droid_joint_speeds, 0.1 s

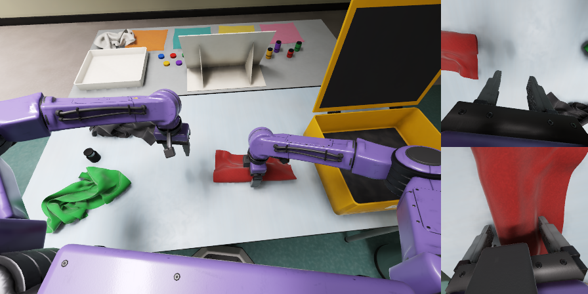R joints 76 31 75 97 -81 -83 -3, 453 -86 16, 0 -1 -100, 99 14 0, 88. L joints 100 50 67 114 -64 -88 90, 450 181 142, 0 0 -100, -3 100 0, 49. Torso joints 743. Base. Head 6 57. Camera 120 7 705, 54 5 -84, 10 -100 0

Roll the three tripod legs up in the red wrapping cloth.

[0.00, 0.00, 0.00, 0.00, 0.00, 0.00, 0.02, 0.10, 0.00, 0.00, 0.00, 0.00, 0.00, 0.00, 0.00, 0.48, 0.000, 0.000, 0.000, 0.00, 0.00, 0.00]
